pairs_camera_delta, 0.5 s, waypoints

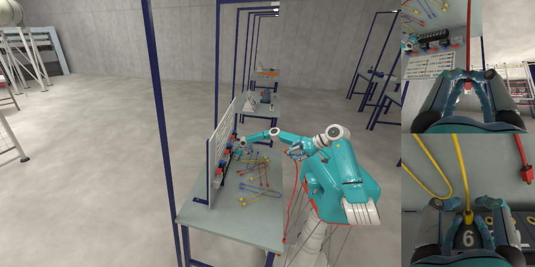R 352 245 1941, -20 81 55, -89 8 -45, 37, tips 0 -26 123, 25 0 123, 0 24 123, -25 0 123. L 430 101 935, -55 47 69, 5 84 -53, 12, tips 0 9 121, 9 0 122, 0 -17 123, -17 0 123. Base. Camera 1230, -2 -88 -48

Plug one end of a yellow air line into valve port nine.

R: position x=-1 y=+0 z=+0 rotation rx=+0.0 ry=+0.0 rz=+0.1 grip=-1 thumb thumb_x=+0 thumb_y=+1 thumb_z=+0 index index_x=-1 index_y=+0 index_z=+0 middle middle_x=+0 middle_y=+1 middle_z=+0 ring ring_x=+0 ring_y=+0 ring_z=+0 | L: position x=-1 y=+0 z=+0 grip=-12 thumb thumb_x=+0 thumb_y=-17 thumb_z=-12 index index_x=-28 index_y=+0 index_z=-22 middle middle_x=+0 middle_y=+31 middle_z=-22 ring ring_x=+31 ring_y=+0 ring_z=-22
